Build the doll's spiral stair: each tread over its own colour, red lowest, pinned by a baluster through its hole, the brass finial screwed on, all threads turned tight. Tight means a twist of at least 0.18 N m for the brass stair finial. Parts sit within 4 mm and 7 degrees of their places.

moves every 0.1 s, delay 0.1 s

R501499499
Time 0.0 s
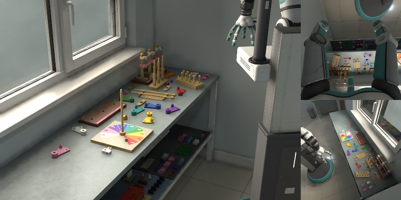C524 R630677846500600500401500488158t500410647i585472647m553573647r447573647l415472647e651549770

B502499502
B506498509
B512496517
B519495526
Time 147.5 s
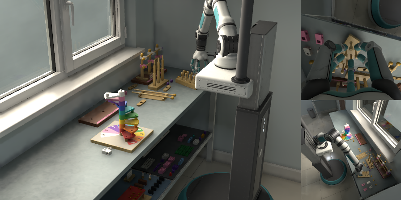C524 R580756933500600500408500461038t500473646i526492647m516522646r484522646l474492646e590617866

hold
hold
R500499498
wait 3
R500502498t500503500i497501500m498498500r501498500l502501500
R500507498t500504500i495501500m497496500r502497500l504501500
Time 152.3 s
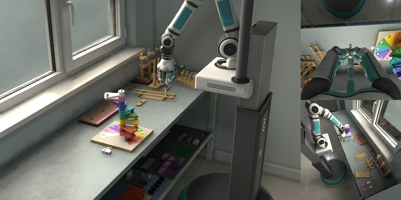C524 R518726802499600504400499492009t500488646i510497646m507510646r492511646l486496646e579583795

R472495454499507501500i489505493l512505493
R472495454500507501500
R472495453500507501500
R472496454499506500500
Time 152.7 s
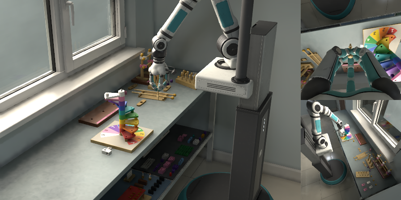C524 R506724782498600505400498503009t500488646i510497646m507510646r492511646l486496646e572585789

R472497455499506500500
R472498455499504501500
R472499455499500501500
R471501456499496500500
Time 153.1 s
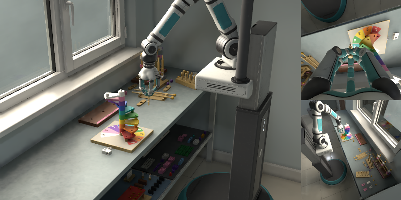C524 R493724761499600505401498510009t500488646i510497646m507510646r492511646l486496646e562590781

R470505457500493500500
R469509458500493500500
R469516463499494500500
R469524470499496501500
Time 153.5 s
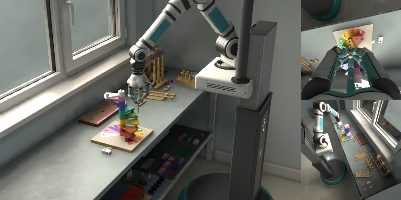C524 R479727742499600505400499501009t500488646i510497646m507510646r492511646l486496646e550600771

R474533483
R480537495
R487534504
R493527508499501501500m494488492
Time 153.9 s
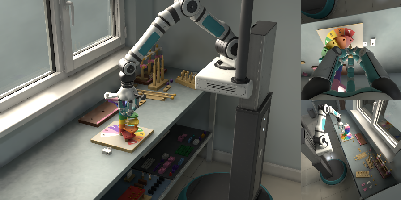C524 R468742736499600505400499498009t500488646i510497646m507510646r492511646l486496646e538613766

R498518507
R500510505500501500500
R501504503
hold
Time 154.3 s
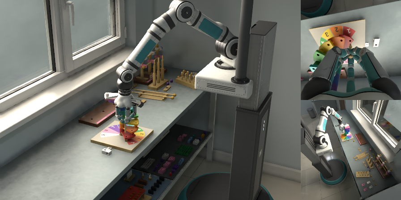C524 R467749738499600504400499500009t500488646i510497646m507509646r492511646l486496646e536616766

hold
hold
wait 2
R502499502t500508495r506490494
hold
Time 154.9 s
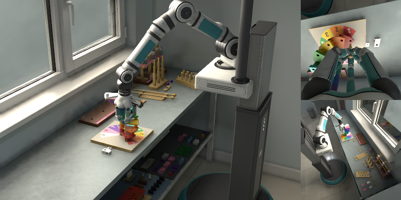C524 R467749739499600504400499500009t500488646i510497646m507509646r492511646l486496646e536616766

hold
hold
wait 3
R502500500499500501500
R502502500498500501500
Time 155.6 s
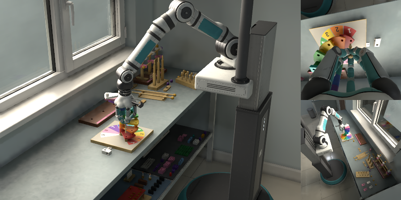C524 R467750739498600504400498500009t500488646i510497646m507509646r491511646l486496646e536616766

R503503500497500500500
R503504501497500500500
R502504501i490506494
R501504500499500501500
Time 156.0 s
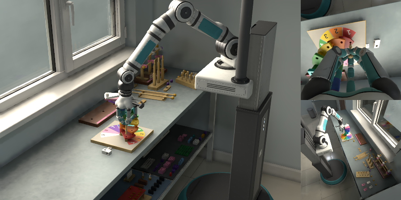C524 R468752739498600500400498500009t500488646i510497646m507509646r491511646l486496646e535616767

R501505500
R502505501
R501504501
R501504501
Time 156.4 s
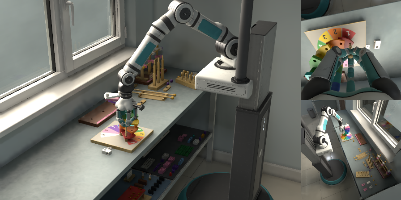C524 R468754739498600500400498500009t500488646i510497647m507509646r491511646l486496646e534618766

R501503500
R501503500
R501503500
R501504501
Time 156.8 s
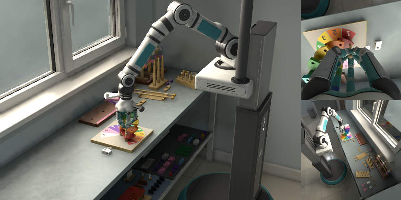C524 R468756739498600500400498500009t500488646i510497647m507509646r491511646l486496646e534619766

R501504501
R501504501
R501503500
R501503500
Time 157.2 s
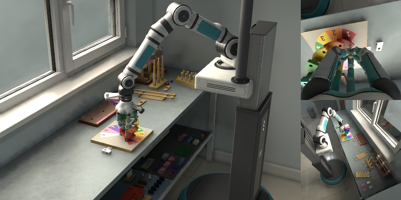C524 R468759739498600500400498500009t500488646i510497647m507509646r491511646l486496646e533620766

R501503500
R501503501
R501502501
hold
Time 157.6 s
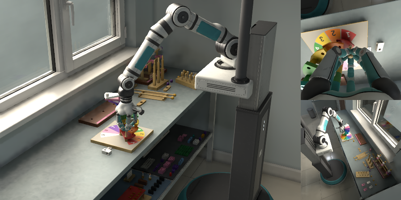C524 R467760739498600500400498500009t500488646i510497647m507509646r491511646l486496646e532621765

hold
Rt500507496i490505494m495489493r506491494l510504494
Rt500503498i496502497m498495497r503496497l505502497
Rt500499500i501500500m500501500r499500500l500500501
Rl499500500
Rm500501500r499500500
R502498500t500499500i501500500m501500500r500501500l499500499
R502492500t500498500i502499500m501501500r499502500l498499500
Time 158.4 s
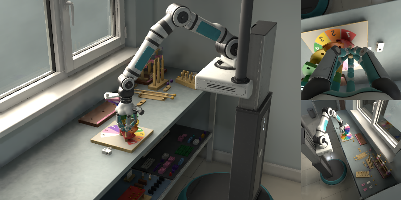C524 R467760739498600500400498500013t500487646i512497647m507511647r490513646l485496647e532621765

R502484499t500494500i507498500m504505500r497505500l495498500
R503475495500498500500t500491500i511496500m506508500r495507500l492497500
R506467491500495500500t500489500i512496500m507509500r493509500l490496500
R511459489500492500500t500492500i509497500m506507500r495507500
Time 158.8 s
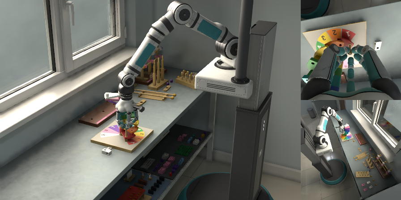C524 R468752737498600500400498498026t500479646i519494647m512517647r487518646l479494646e536615766

R516453492500489500500r498503500l496499500
R520452502500489500500
R525456514501490499500t500499500
R529464525501491499500
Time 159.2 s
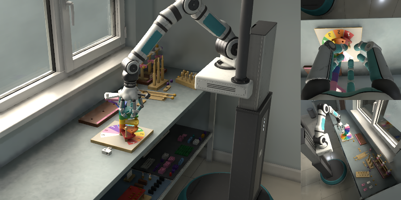C524 R475733736497600500402497483038t500473646i526492647m516522647r484522646l474492646e549601770

R530472534500492500500
R530479541500494499500
R529485544500494499500
R528491546501495499500
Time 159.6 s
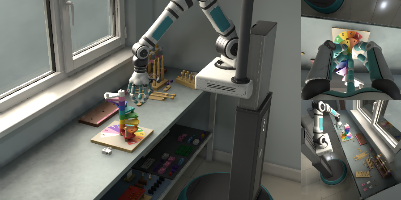C524 R488722751498600499404498471039t500473646i526492647m516522647r484522646l474492646e562590780

R528494547501495500500
R527496547500496500500
R527498548500496499500
R526500548501497499500
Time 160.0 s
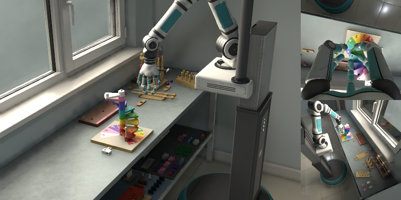C524 R498720769498600499406497465039t500473646i526492647m516522647r484522646l474492646e571586787

R525502548501498500500
R525503549501498500500
R525504549
R524505549
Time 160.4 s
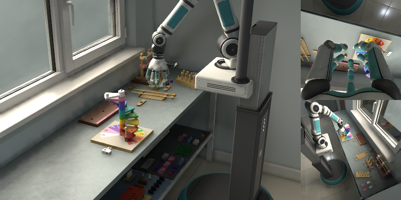C524 R510721793498600499408498461039t500473646i526492647m516522647r484522646l474492646e581582795

R523505549
R523506549
R524507549
R523507549501501499500
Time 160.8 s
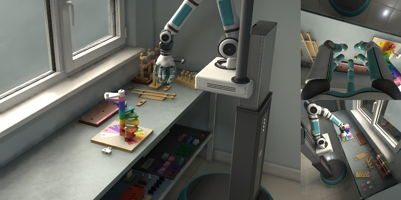C524 R521723814498600499408498461039t500473646i526492647m516522647r484522646l474492646e584582799

R522508550501502499500
R522509550501502500500
R523509550501502500500
R523509550501502499500
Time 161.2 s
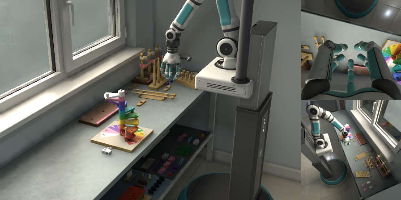C524 R530727835498600499407498463039t500473646i526492647m516522647r484522646l474492646e583583806

R522510550501502499500
R521511550
R521511550
R522511549
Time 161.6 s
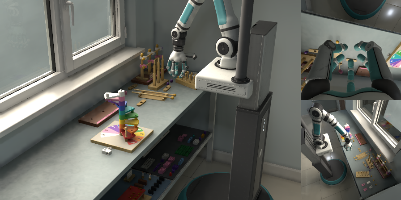C524 R540732857499600499406499465039t500473646i526492647m516522647r484522646l474492646e580586817

R522511549
R521512549501499500500
R521512550
R521513550501498499500
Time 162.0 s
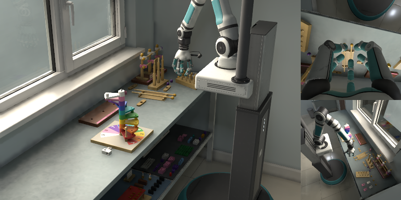C524 R549737878499600499407498464039t500473646i526492647m516522647r484522646l474492646e580591831

R521513549501498499500
R521514548501498500500
R521514548501497500500
R521515547501497499500
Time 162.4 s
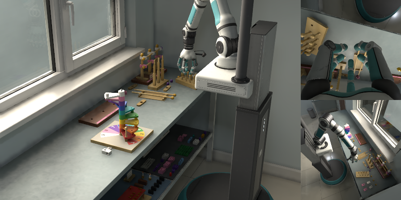C524 R559743899499600499408499461039t500473646i526492647m516522647r484522646l474492646e582599846

R521515547501498499500
R520516544501498500500
R518516540501498500500
R514515532501498500500
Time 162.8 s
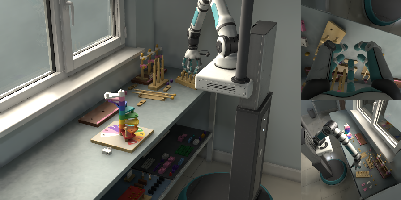C524 R566749917499600499409499458039t500473646i526492647m516522647r484522646l474492646e584607856

R511513524
R507510514501499500500
R503507506
R501503501
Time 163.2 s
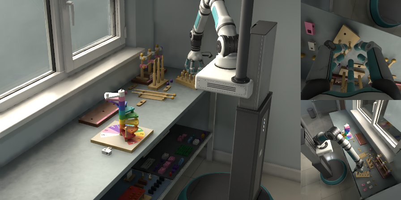C524 R571756929499600499410499456039t500473646i526492647m516522647r484522646l474492646e586616864

hold
R500499499500500500500
R500498499
hold
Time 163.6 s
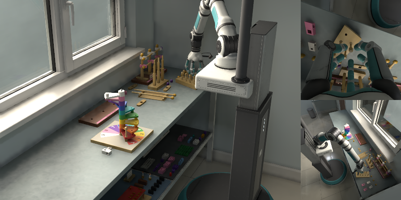C524 R571757929499600500410499455039t500473646i526492647m516522647r484522646l474492646e586617864

hold
hold
R500499498
R500499497
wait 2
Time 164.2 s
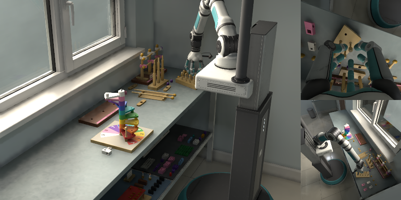C524 R571757929499600500410499456039t500473646i526492647m516522647r484522646l474492646e586617864

hold
R500503499t500502500i496501500m498497500r502498500l503501500
R499507500t500504500i495501500m497496500r502497500l504501500
R499512500501499499500i495501500m497496500r502497500l505501500
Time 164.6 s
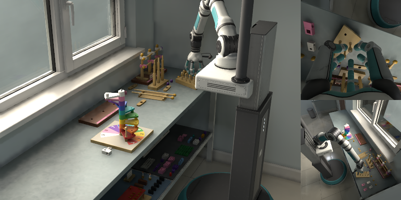C524 R571758929499600499410499456035t500474646i524492647m515520647r485521646l476492647e586618865

R500514500t500504500i495502500m497496500r502497500l505501500
R500512499t500504500i495502500m497496500r503497500l505501500
R500508499t500504500i495502500m497496500r503497500l505502500
Rt500504500i494502500m496496500r503496500l505502500
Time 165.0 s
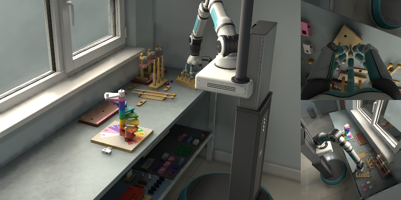C524 R571764929500600500411500455025t500479646i518494647m512516647r488517646l481494647e585621867

Rt500504501i494502500m496496500l505502500
R501499499t500504501i494502500m496495500r502496501l505502500
Rt500505500i494502499m497495499r503496500l505502499
Rt500506500i494502500m497495500r503496500l506502500
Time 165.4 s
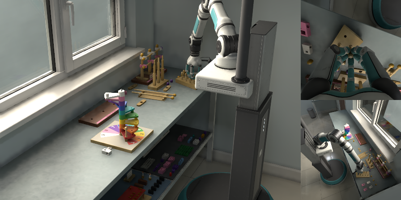C524 R571764929500600500411500455014t500485647i512496648m508511647r490513647l486496647e585622867

R500498498t500506499i499500499m499499499r504495499l501500499
R500492498t500502499i497501498m499498498r501498499l503501498
R500483498t500503497i492503495m495493495r504494496l508502495
R498474493t500506496i487504493m492489493r506491493l512504494
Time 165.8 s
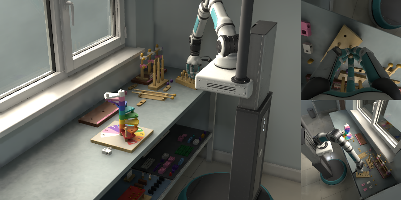C524 R571761929500600500411500455011t500487647i511496648m508510647r492512647l487496647e585619866

R494469486500501500500t500509495i484505491m491488492r508489492l514505492
R488470473500502500500i486505492
R484473462
R481477455500501500500t500508496
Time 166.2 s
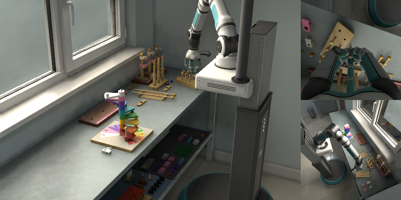C524 R566749918500600501410501456009t500488646i510497647m507509647r492511646l487496647e584607856

R480480454499502501500
R480482454
R480483453500501500500
R480485453500501500500
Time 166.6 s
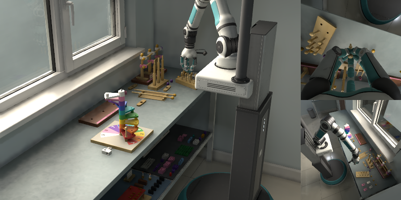C524 R557741898500600501409500458009t500488646i510497647m507509647r492511646l487496647e581596841

R479486453
R479487453499501501500
R479487453
R480488453
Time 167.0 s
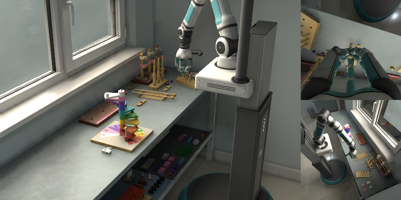C524 R547735878500600501409500459009t500488646i510497647m507509647r492511646l487496647e580589828

R479490453500499501500
R479491453
R479491453499498500500
R479491453499497500500
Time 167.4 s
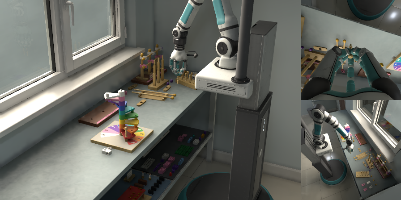C524 R538731857499600502409500458009t500488646i510497647m507510647r492511646l487496647e580585815

R478492452500497501500
R478493453500497501500
R478493453499497501500
R478494453499496501500
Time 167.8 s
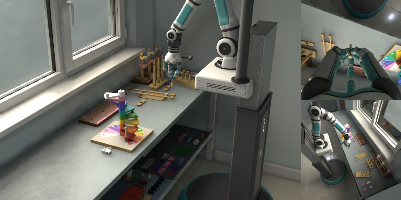C524 R528728836499600502411500454009t500488646i510497647m507510647r492511646l487496647e581583805

R478495453499496501500
R478496453499496500500i486504491m492490493r508490493l514506492
R477496453499496500500
R477497453499496501500
